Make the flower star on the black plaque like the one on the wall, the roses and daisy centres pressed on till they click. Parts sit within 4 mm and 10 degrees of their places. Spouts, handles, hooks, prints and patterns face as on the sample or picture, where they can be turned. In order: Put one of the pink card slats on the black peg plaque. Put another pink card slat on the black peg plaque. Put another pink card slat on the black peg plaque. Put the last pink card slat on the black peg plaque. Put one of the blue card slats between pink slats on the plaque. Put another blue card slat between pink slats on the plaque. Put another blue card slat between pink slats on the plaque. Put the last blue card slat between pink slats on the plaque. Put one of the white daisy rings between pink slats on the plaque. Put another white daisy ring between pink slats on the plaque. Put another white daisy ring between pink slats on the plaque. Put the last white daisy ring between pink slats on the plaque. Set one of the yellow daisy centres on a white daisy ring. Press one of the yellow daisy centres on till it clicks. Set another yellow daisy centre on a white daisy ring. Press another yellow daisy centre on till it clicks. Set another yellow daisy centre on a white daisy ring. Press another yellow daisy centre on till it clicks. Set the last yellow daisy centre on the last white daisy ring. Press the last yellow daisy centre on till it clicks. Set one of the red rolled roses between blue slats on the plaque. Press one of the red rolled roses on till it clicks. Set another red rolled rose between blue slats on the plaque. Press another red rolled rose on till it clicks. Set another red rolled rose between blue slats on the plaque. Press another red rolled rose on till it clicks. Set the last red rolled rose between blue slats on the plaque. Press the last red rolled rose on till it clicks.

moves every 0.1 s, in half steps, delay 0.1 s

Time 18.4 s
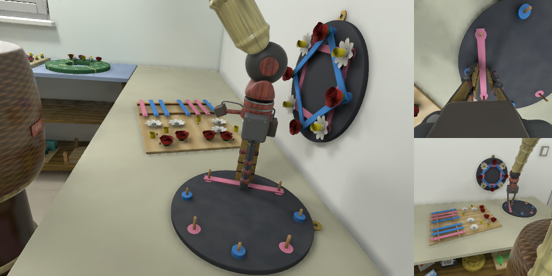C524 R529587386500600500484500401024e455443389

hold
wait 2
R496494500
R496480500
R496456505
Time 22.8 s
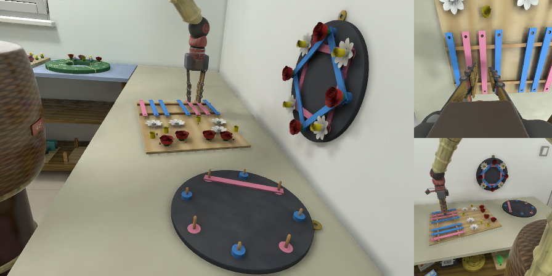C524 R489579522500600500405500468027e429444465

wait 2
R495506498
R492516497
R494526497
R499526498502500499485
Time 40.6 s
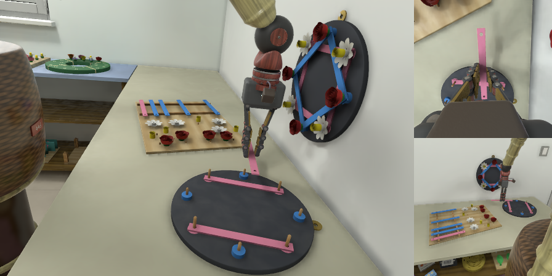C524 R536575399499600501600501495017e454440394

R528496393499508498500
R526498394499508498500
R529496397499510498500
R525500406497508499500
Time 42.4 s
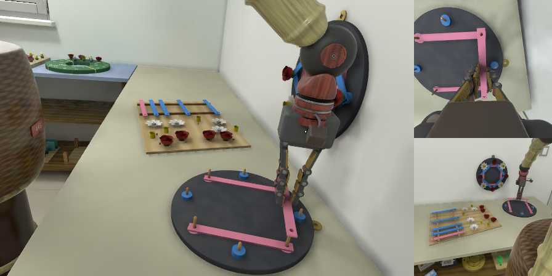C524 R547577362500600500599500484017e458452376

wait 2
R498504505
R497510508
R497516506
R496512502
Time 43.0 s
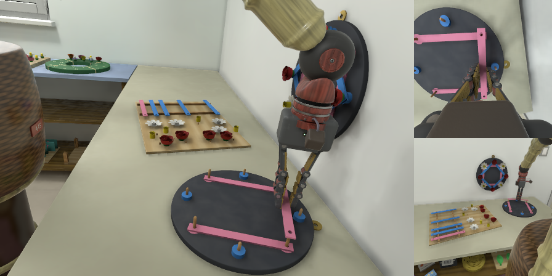C524 R548580362500600500599500484017e459454376

R496508500
R496502497
R500498500
R500498504
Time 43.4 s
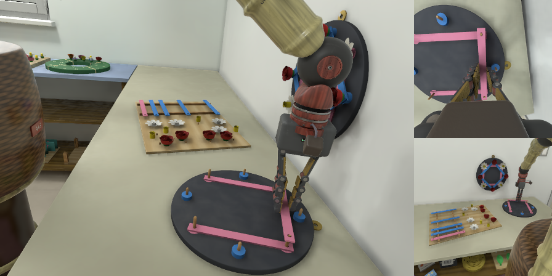C524 R548582362500600500599500484017e459456376

R498500505
R496500502
R496498500500500500500
hold
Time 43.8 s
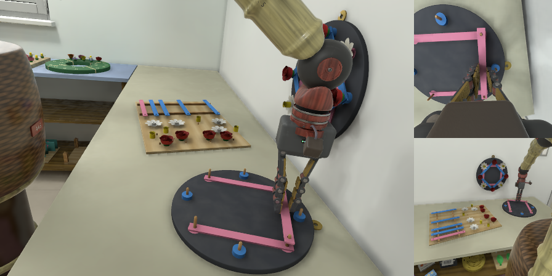C524 R548583362500600500599500485017e459456376

hold
hold
R496504502
R496514502500500500510
R496518502500500500505
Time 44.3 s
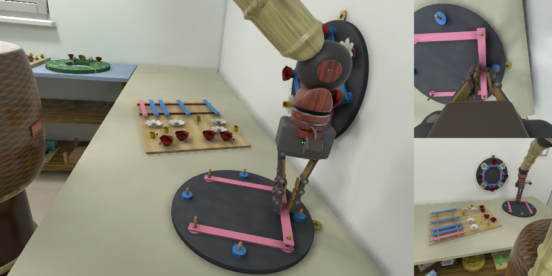C524 R548584362500600500599500485017e459458376

R498512501
R498504501
R496498502
hold
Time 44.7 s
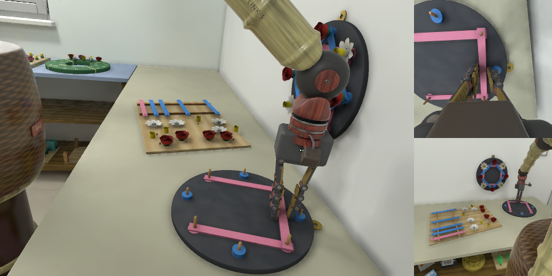C524 R548587362500600500599500485022e460460376

hold
hold
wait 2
R498484501
R496470502
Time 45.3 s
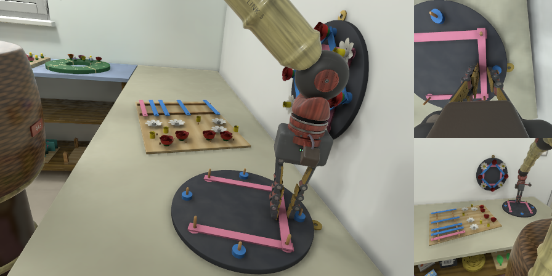C524 R548586362500600500599500485022e460459376

R492452506
R484442517500498500505
R468448542500496500500
R449466567498494501500
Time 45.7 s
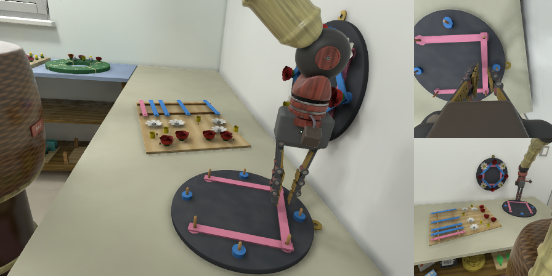C524 R545576366501600500599499486022e457448378

R434484586499492503500
R433490592501492502500
R430496591501492502500
R430496591500490500500
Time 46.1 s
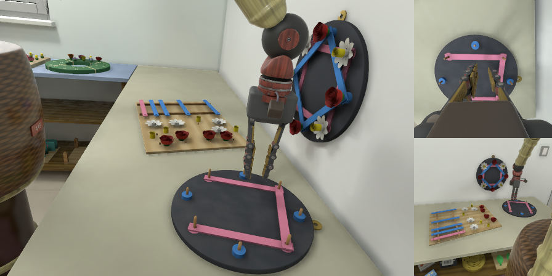C524 R531574385500600500600500492027e451435388

R428496592500490500500
R428496592501492502500
R430498591501492502500
R432498590501492502500
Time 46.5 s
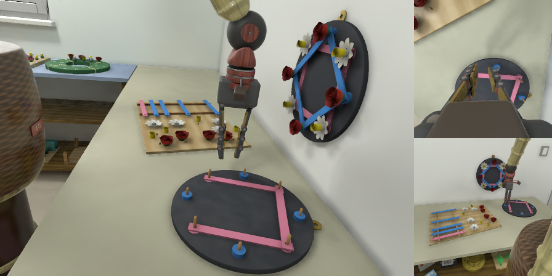C524 R516574404500600499600499498027e445426400

R430496591501492502500
R429496589503492501500
R429496589503490501500
R429496589501490502500
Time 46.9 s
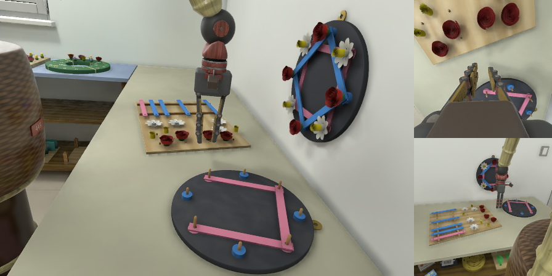C524 R501574423500600500600500505027e439421411

R432496590501492502500
R431498588503492501500
R431498588503492501500
R431496588503492501500
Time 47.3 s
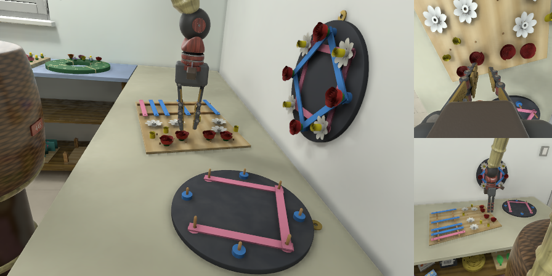C524 R486574443500600500599500511027e432417423

R431496588501492502500
R431498588501492502500
R432496590502492499500
R431496588503492501500
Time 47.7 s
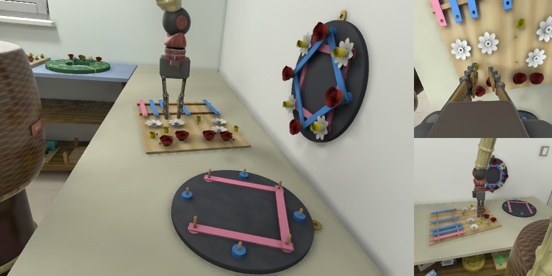C524 R471574462501600499599500517027e424415435

R431496588503490501500
R431496588501490502500
R431496588501492502500
R432498590503492501500
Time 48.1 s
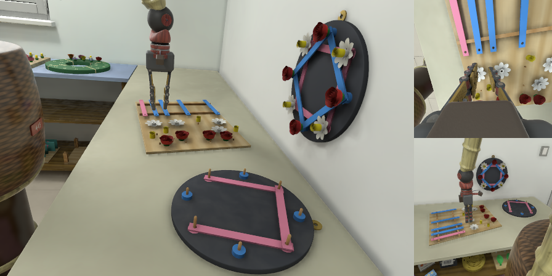C524 R456574481500600499597500523027e415415446

R429498589503492501500
R431498588501492502500
R440508579501492502500
R449518567503494501500
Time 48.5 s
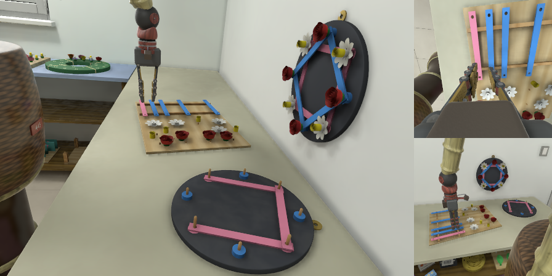C524 R442575500500600499596500529027e407417457

R466520543503496501500
R484512522
hold
R499498498
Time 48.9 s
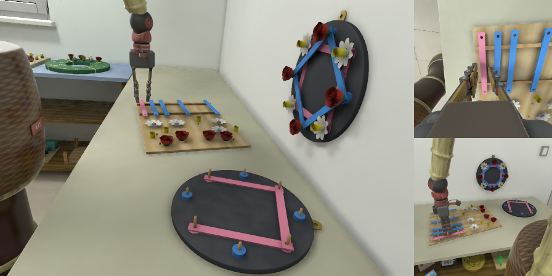C524 R437579506500600500595500531027e405420462

hold
hold
hold
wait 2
R500496496
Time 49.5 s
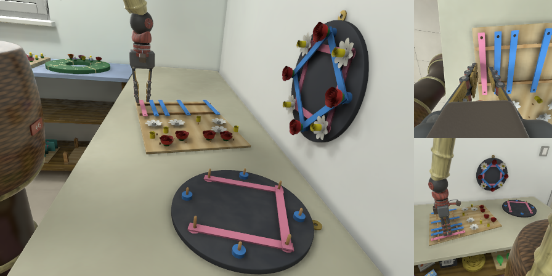C524 R438579506500600500595500531027e405420462

hold
hold
hold
R500506496
R501516493500498500500
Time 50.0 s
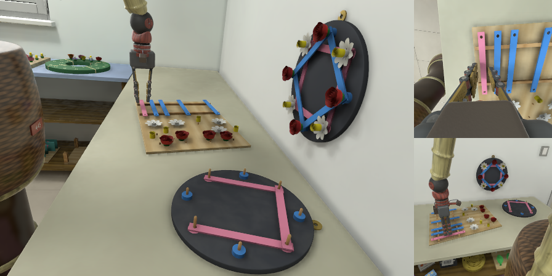C524 R438579506500600500595500531027e405420462

R501526493
R500528496500500500485
R498520496
R497508499
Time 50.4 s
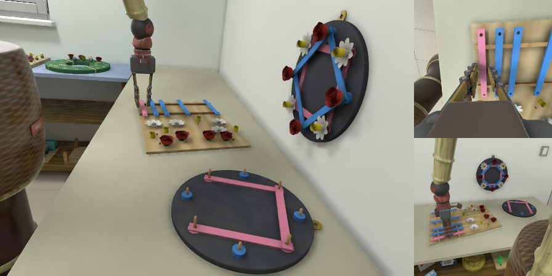C524 R438585505500600500595501531027e407425463

hold
R498498496
hold
hold
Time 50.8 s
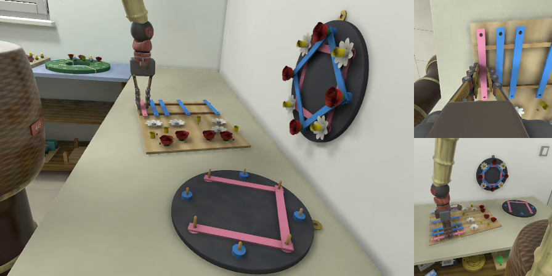C524 R438586505500600500595500531017e407425464

hold
hold
hold
R498486496
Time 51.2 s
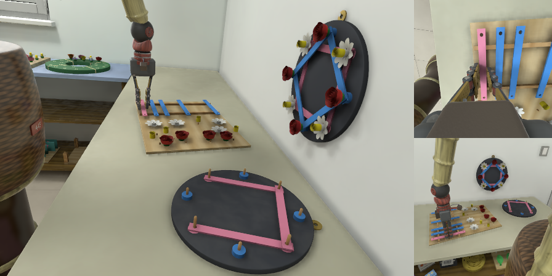C524 R438586505500600500595500531017e407425464

R501472493
R510454472500502500500
R522446448500506500500
R536454422500508500500
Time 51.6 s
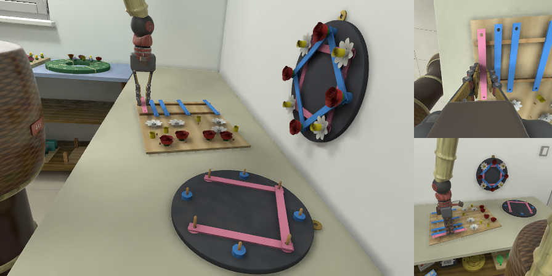C524 R441578500500600500596500529017e407418458

R545472404500508500500
R547488396500510500500
R547494396497510499500
R547496396497510499500
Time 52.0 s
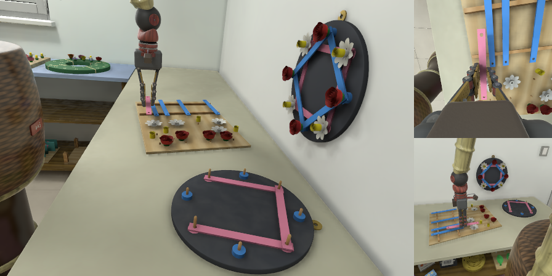C524 R451575479499600501597500523017e413413445

R548498398499510498500
R547498396499510498500
R548498394497512499500
R549496395497512499500
